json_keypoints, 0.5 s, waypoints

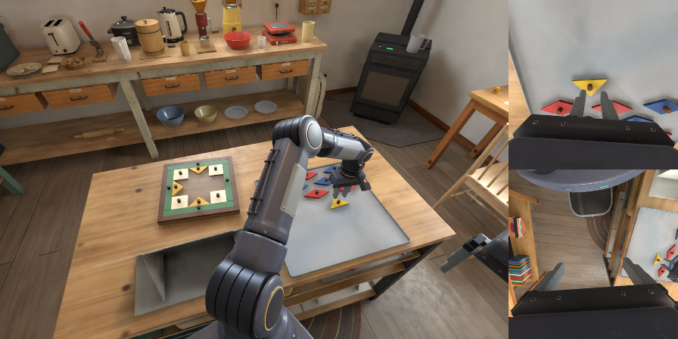R 377 2 398, 0 0 -100, 0 100 0, 110. L 571 421 71, -1 0 -100, -95 30 1, 27. Base. Head 62 46. Camera 12 71 802, 33 61 -72, 88 -47 0
{"right": {"points": [377.6, 1.8, 518.2, 377.4, -63.2, 398.2, 377.4, 66.8, 398.2]}, "left": {"points": [571.3, 420.9, 191.0, 548.2, 427.8, 71.2, 593.0, 413.6, 70.9]}, "base": [0.0, 0.0, 0.000], "head": [1.077, 0.802]}

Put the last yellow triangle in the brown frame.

{"right": {"points": [377.3, 1.9, 518.3, 377.3, -63.1, 398.3, 377.2, 66.9, 398.3]}, "left": {"points": [577.3, 419.4, 171.4, 554.3, 426.1, 51.6, 599.2, 412.5, 51.3]}, "base": [-0.1, 0.1, 0.000]}
